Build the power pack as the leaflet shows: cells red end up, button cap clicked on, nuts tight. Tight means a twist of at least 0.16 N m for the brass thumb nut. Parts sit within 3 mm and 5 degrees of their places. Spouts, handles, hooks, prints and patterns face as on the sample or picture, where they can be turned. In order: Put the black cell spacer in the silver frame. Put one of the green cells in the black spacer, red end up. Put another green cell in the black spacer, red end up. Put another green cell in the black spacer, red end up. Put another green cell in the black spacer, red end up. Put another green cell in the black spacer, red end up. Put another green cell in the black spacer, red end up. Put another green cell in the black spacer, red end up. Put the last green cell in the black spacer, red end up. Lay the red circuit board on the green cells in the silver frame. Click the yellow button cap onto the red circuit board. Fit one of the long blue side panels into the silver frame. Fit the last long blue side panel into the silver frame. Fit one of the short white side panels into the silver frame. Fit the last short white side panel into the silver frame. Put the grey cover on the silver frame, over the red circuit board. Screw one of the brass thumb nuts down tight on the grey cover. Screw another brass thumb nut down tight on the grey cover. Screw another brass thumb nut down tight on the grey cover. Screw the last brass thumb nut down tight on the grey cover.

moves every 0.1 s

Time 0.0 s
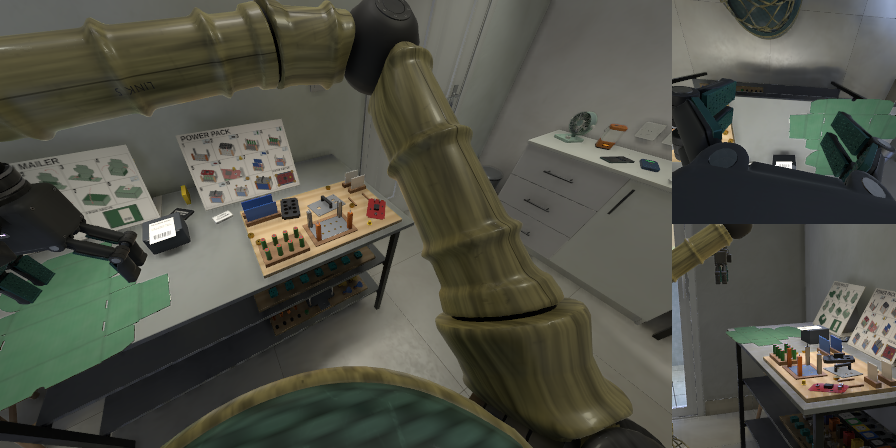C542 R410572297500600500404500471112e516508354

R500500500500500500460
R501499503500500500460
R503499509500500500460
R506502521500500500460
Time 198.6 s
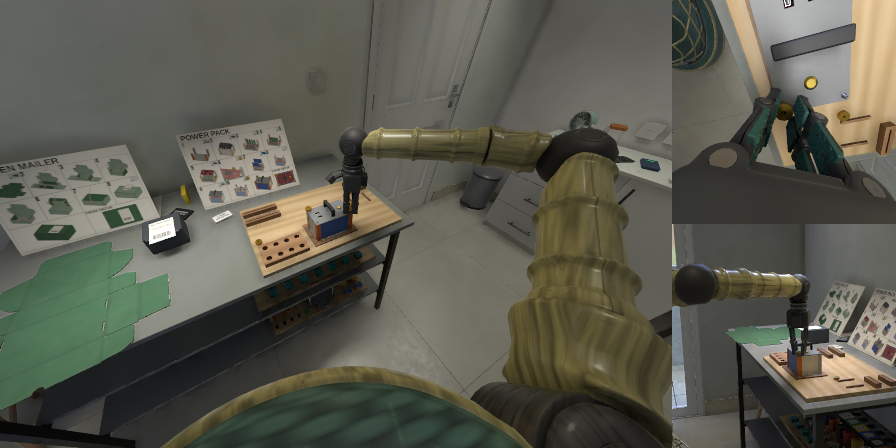C542 R512623406500600500510500599019e621552358

R499500500499552500500e499497500
R499500500500552500500
R499500499500552500500
R499500500500552500500e499496500
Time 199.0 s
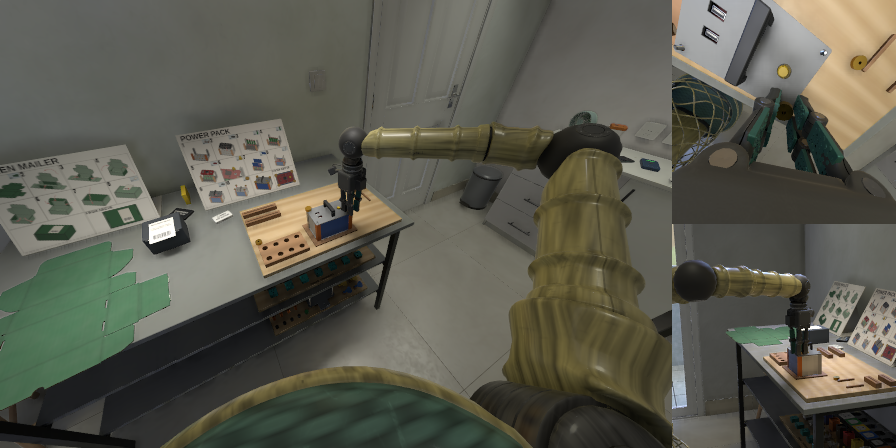C542 R512623407499600499577501564019e621549357

R499500500500553500500
R499500500500552500500
R499500500500552500500
R499500500500552500500e500497499
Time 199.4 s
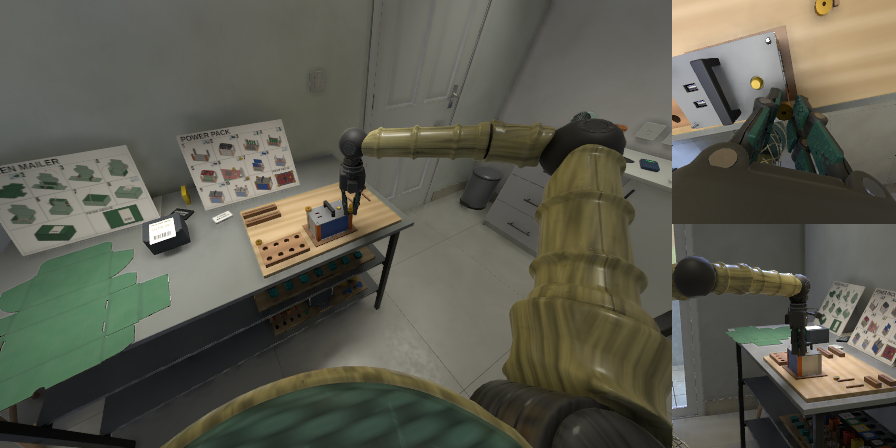C542 R512624407499600499600501491019e620547357

R499500500500549500500
R499500500500530500500
R499500500500511500500
hold
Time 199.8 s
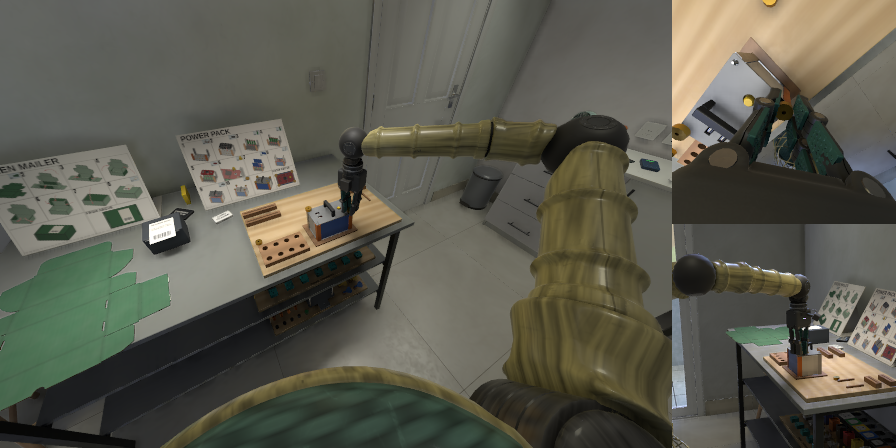C542 R512624407499600499585500447019e620546357

hold
R499500500500499500512
hold
hold
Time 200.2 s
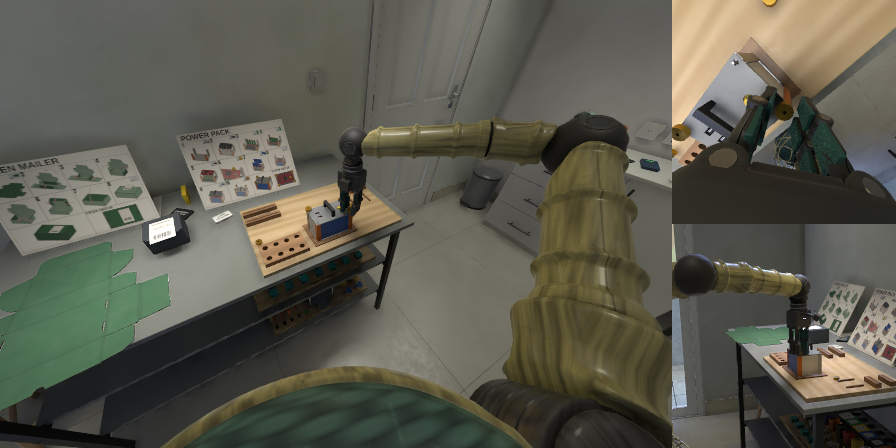C542 R512624407499600499585500447032e620546357

hold
R500499499500497500500
R500500499500479500500
R499500500500459500500
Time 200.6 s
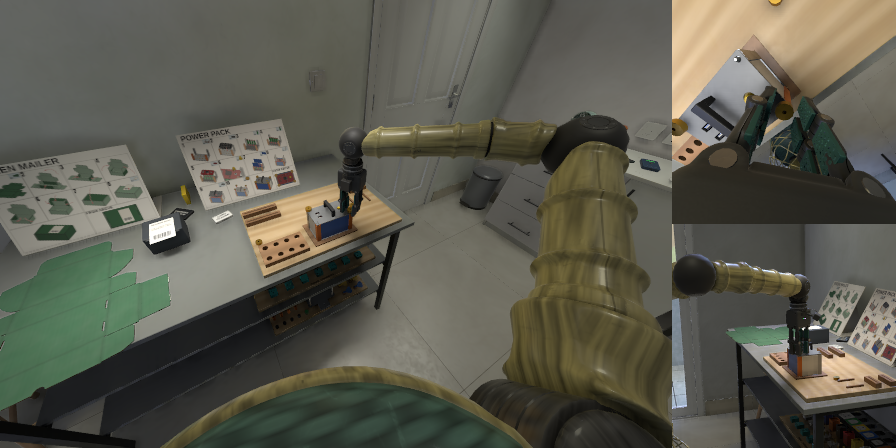C542 R512624407499600499591500459032e620546357

R499500500500450500500e502508501
R500500500500448500500
R500500499500448500500
R500499499500448500500
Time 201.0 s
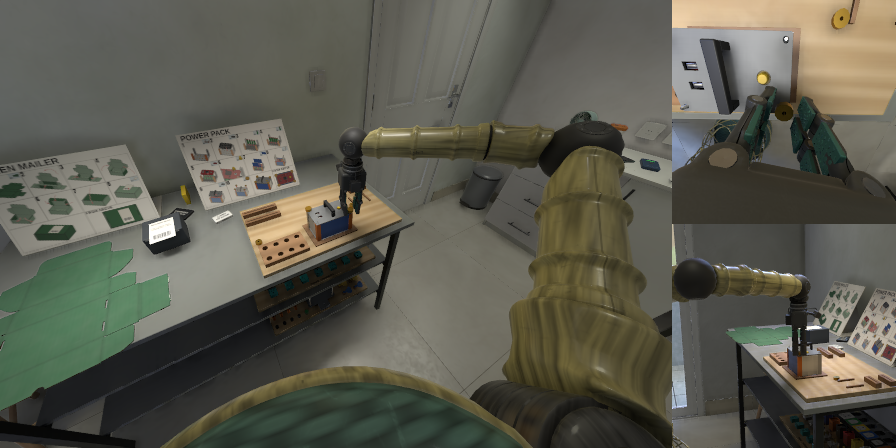C542 R512624407499600499594501533032e620549357

R499499499500448500500e501507501
R499500500500448500500
R500500500500448500500
R500499500500448500500
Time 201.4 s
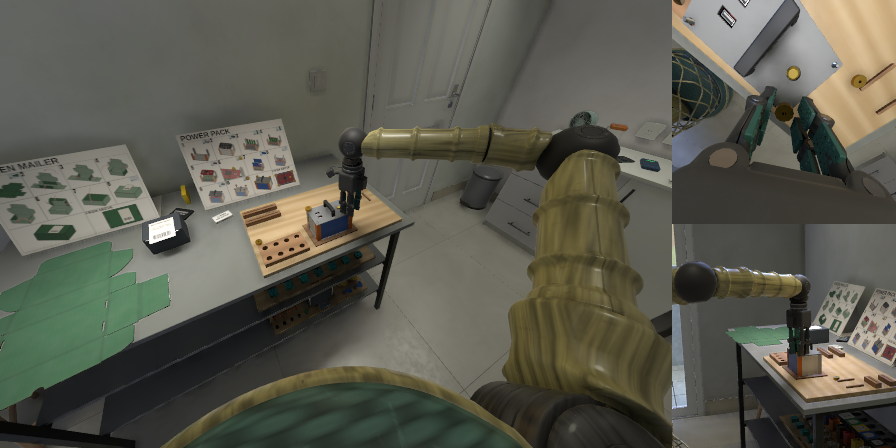C543 R512624406500600499544501590032e621551358

R500499499500448500500e501507501
R500500500500448500500
R500501500500448500500
R499500500500449500500
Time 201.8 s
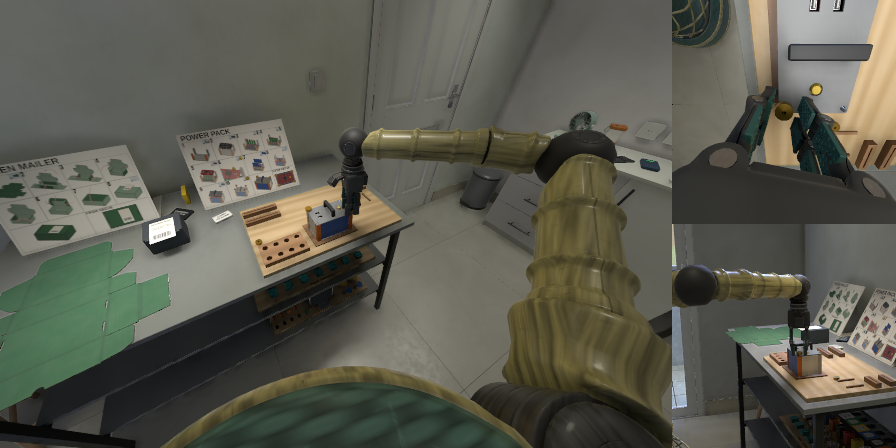C543 R512624407500600499469501595032e621553358

R499499499500448500500e500505501
R499499499500448500500
R500500500500448500500
R500500500500448500500e500506501
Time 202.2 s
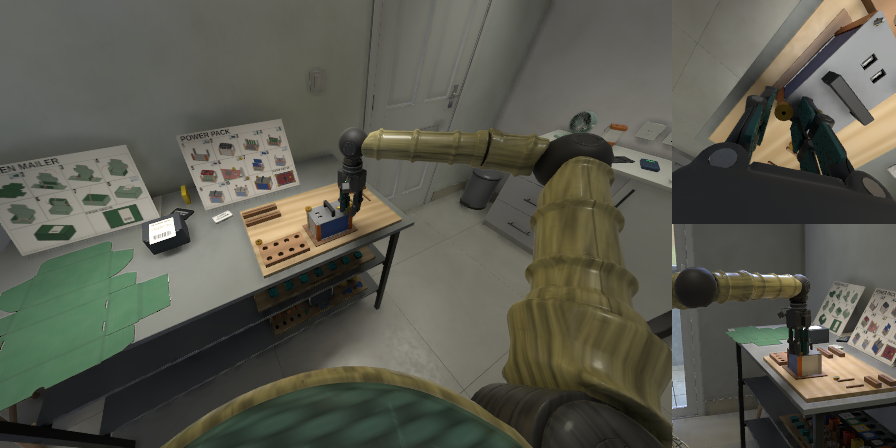C542 R512624407500600500411500546032e622555358

R499500500500448500500
R499500500500448500500
R500499500500448500500
R500499499500448500500e502506500
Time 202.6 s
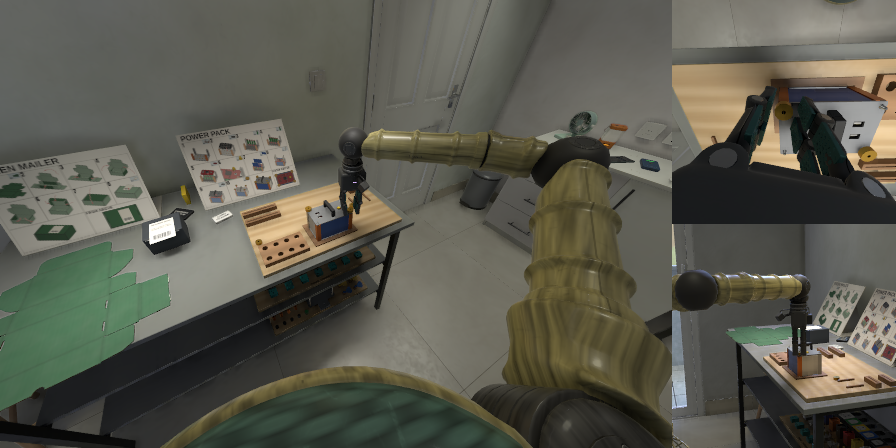C542 R512624407500600499404499471032e622556358

R499500499500448500500
R499501500500452500500
R500500500500469500500
hold
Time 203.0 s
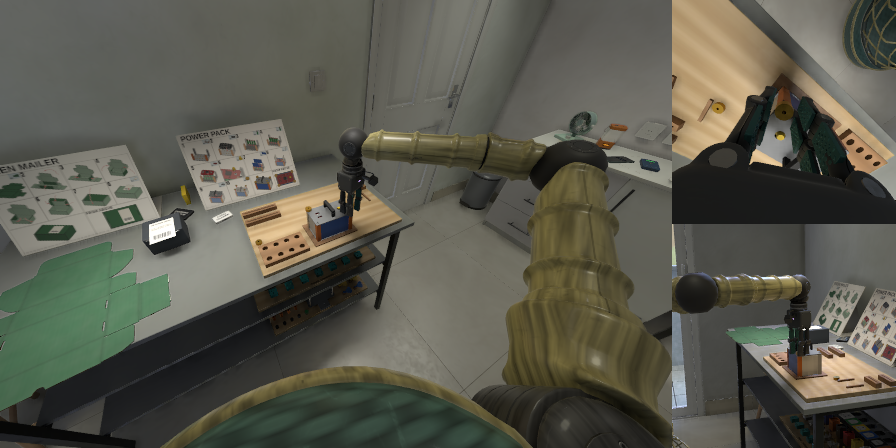C542 R512624407499600499441499419032e622558358

hold
R499499500500500500468
hold
hold
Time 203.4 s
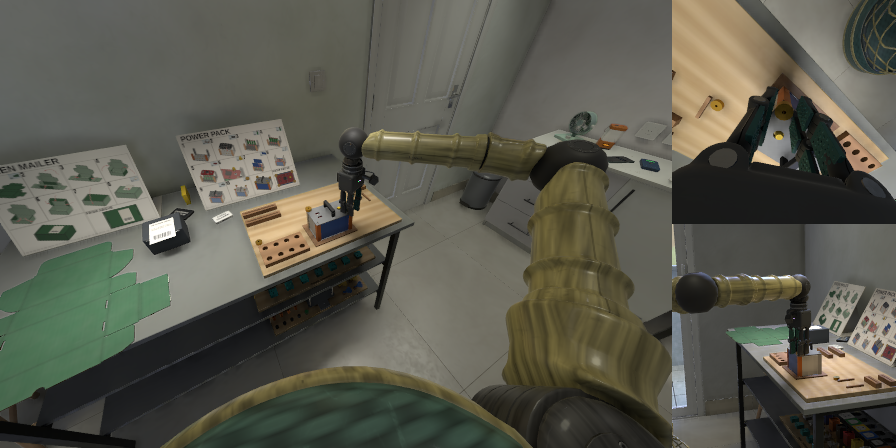C542 R512624407499600499443499418021e622558358

hold
R499500500500504500500
R499500499500522500500
R499500499500541500500e500500500
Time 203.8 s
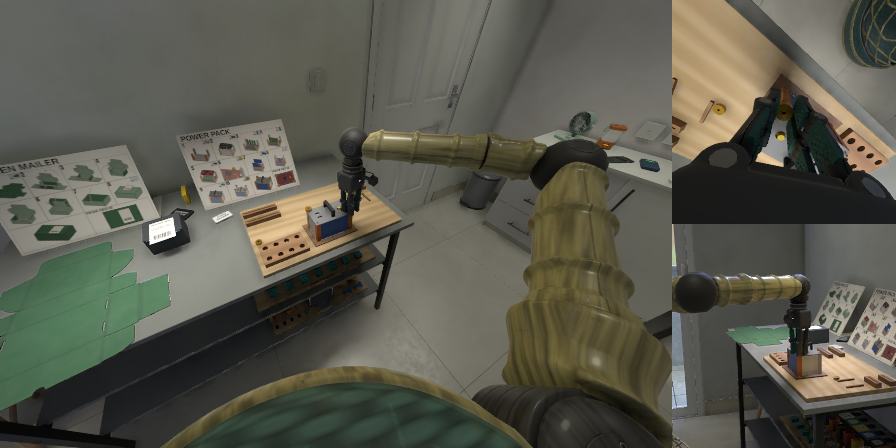C542 R512624407499600499432499427020e622558358

R499500499500550500500
R499500499500552500500
R499500499500552500500
R499500499500552500500e499498500
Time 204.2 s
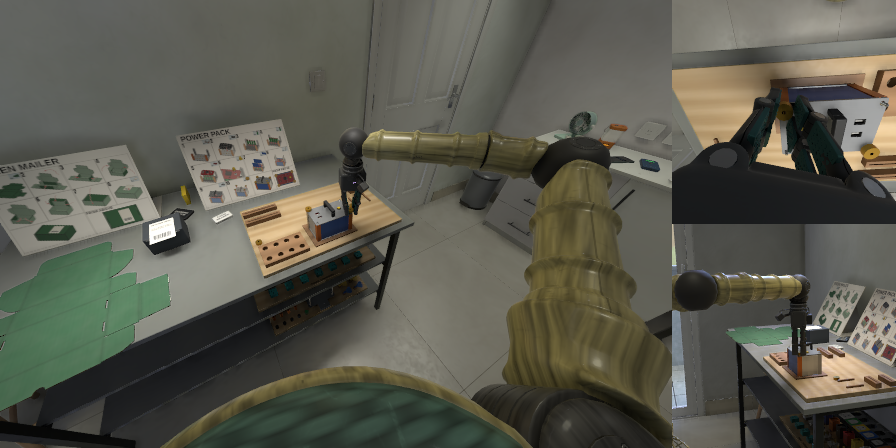C542 R512624407499600499400499493020e622556358

R499500499500552500500
R499500499500552500500
R499500499500552499500e499496500
R499500499500552500500
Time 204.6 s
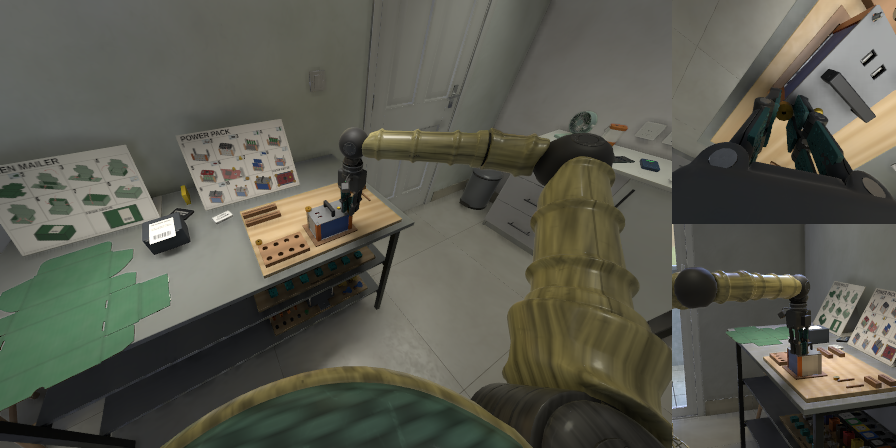C542 R512624407500600500424500565019e622555358

R499500499500552500500
R499500499499552500500e499497500
R499500499499552500500
R499500499500552500500
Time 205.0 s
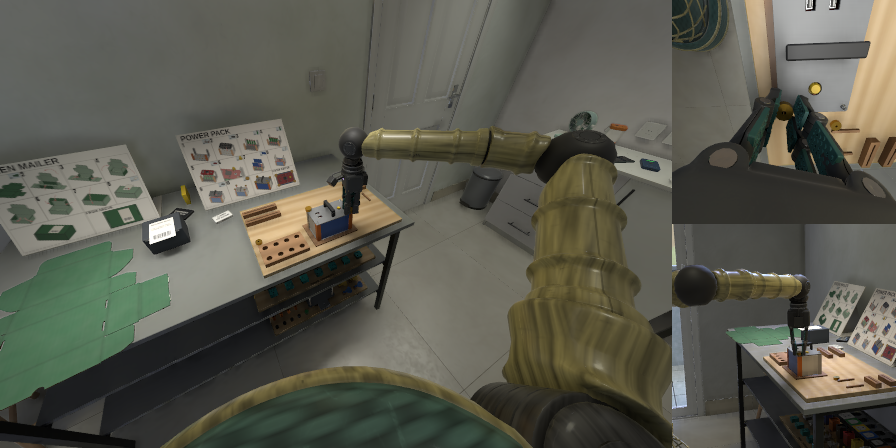C542 R512624407500600499491501600019e621553358

R499500499500552500500e499497500
R499500499500552500500
R499500499500552500500
R499500500500552500500
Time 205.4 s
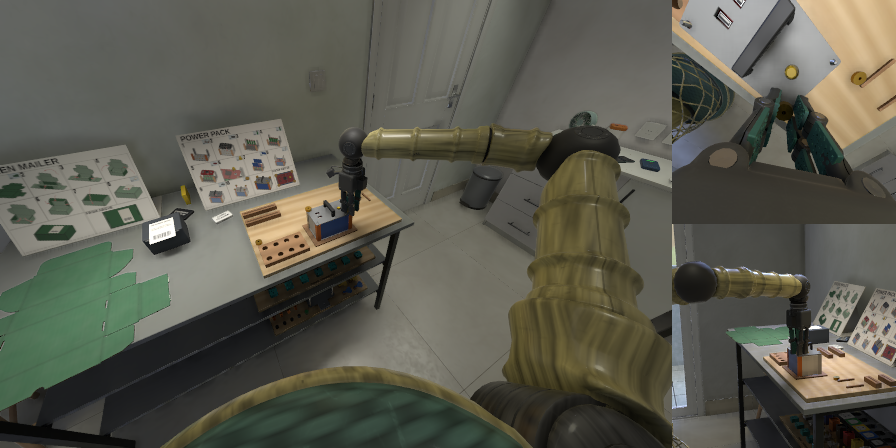C542 R512624407500600499563501577019e621551358

R499500500500552500500e499497500
R499500500500552500500
R499500500500553500500
R499500500500553500500
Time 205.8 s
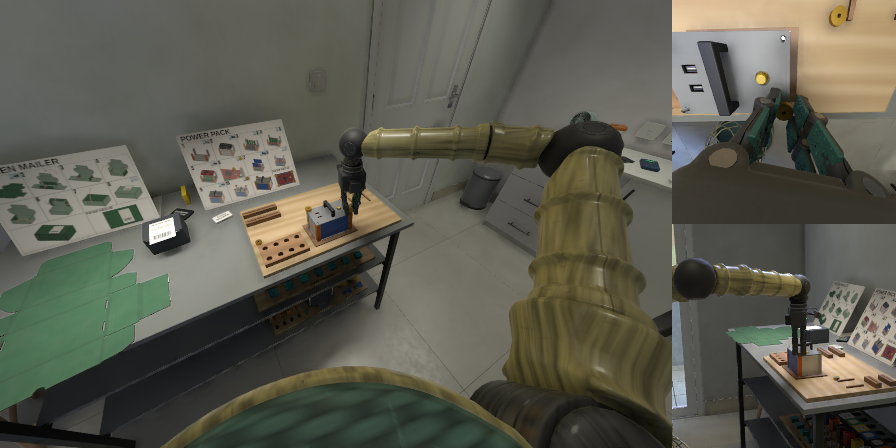C542 R512624407499600499599501511019e620548357

R499500500500552500500e500496499
R499500500500548500500
R499500500500530500500
R499500500500512500500
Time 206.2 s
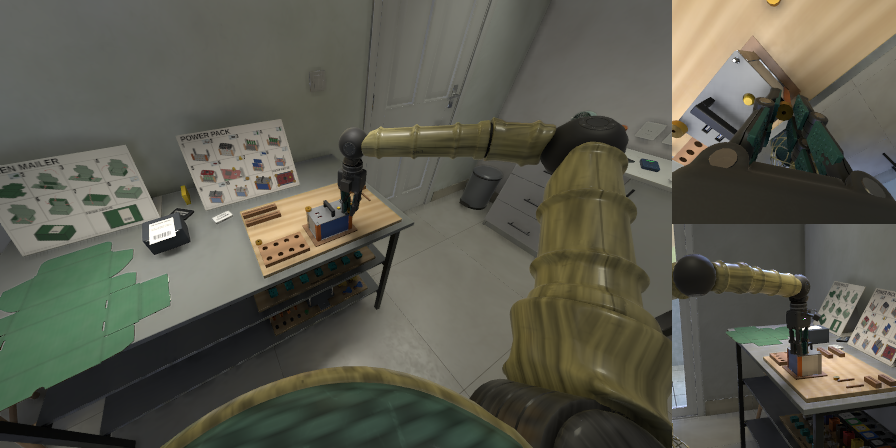C542 R512624407499600499586500449019e620546357

hold
hold
R499500500500499500512
hold
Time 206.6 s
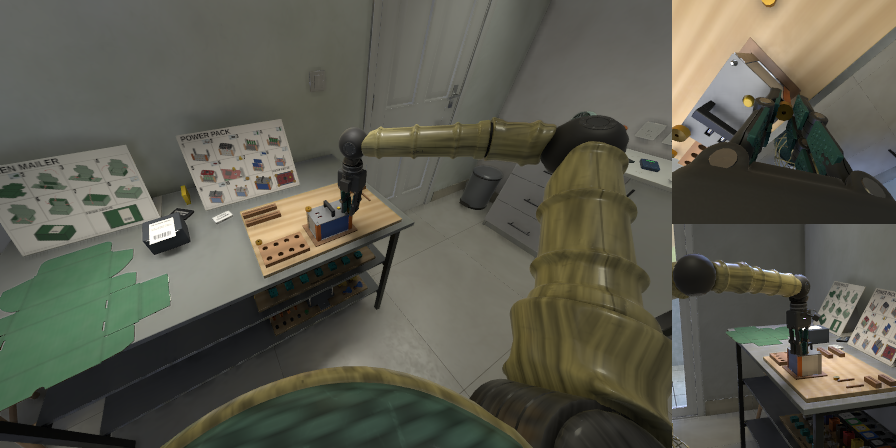C542 R512624407499600499585500447020e620546357

hold
hold
R500499499500497500500
R500499499500479500500
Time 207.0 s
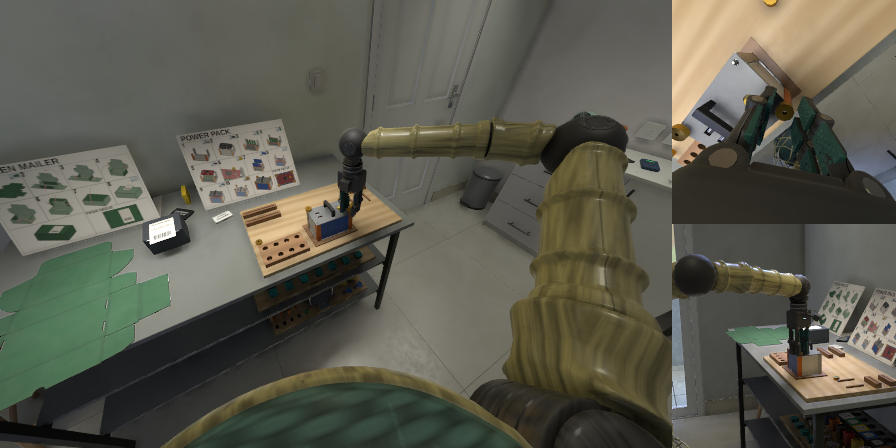C542 R512624407499600499586500449032e620546357

R499500500500459500500e502508501
R499500500500449500500
R500500500500448500500
R500499499500448500500
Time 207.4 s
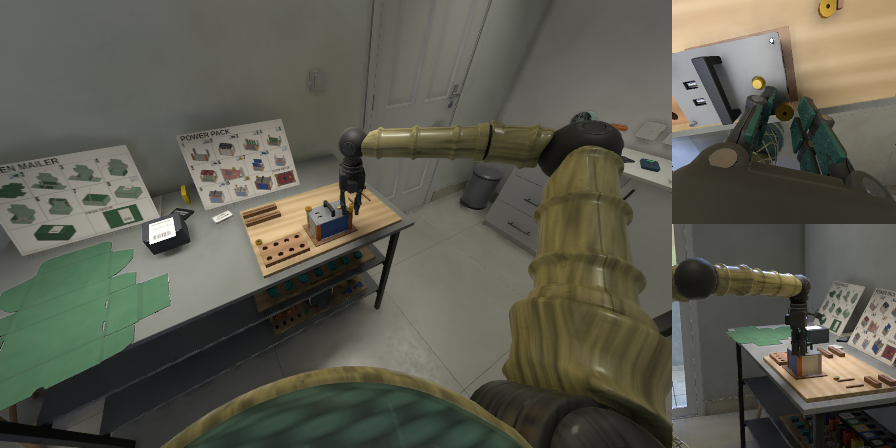C543 R512624407499600499599501514032e620549357

R500500499500448500500
R500500500500448500500e501507501
R500500500500448500500
R500500499500448500500
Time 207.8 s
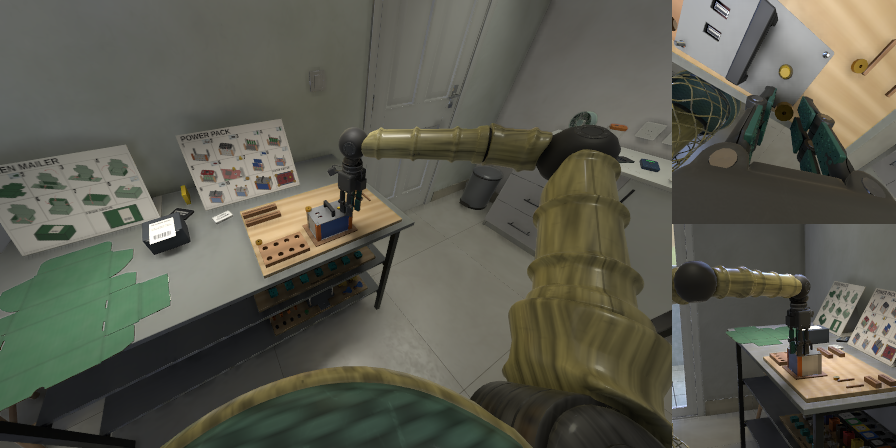C542 R512624407500600499560501580032e621551358

R499499499500448500500e501507501
R499499500500448500500
R500500500500449500500
R500500500500448500500
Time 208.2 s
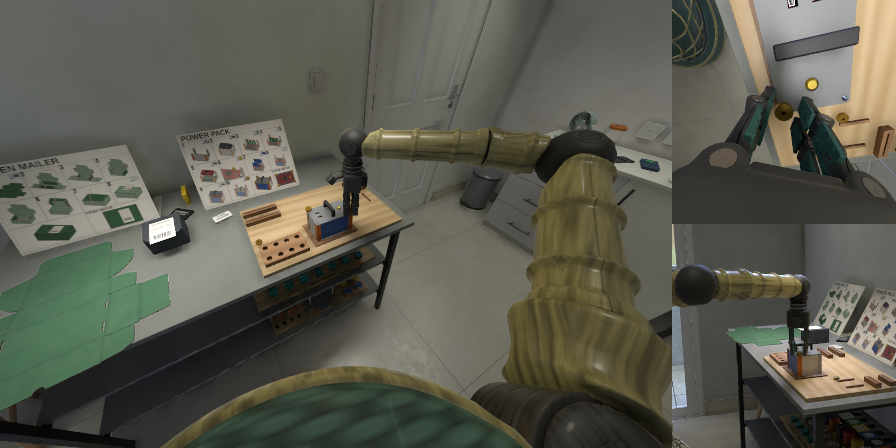C543 R512624406500600499488501599032e621553358

R499499499500448500500e500505501
R499499500500448500500
R500500500500448500500
R500500500500448500500e500506501
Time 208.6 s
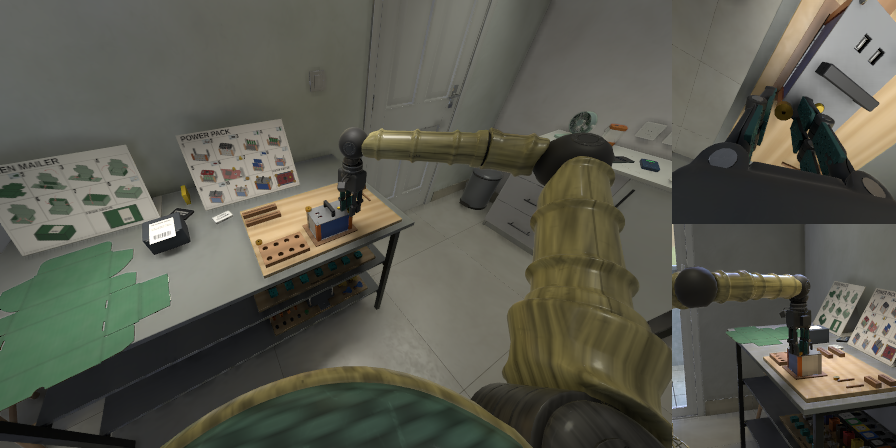C542 R512624407500600500422500562032e622555358

R499500499500448500500
R499500500500448500500
R500500500500448500500
R500500499500448500500e500506501
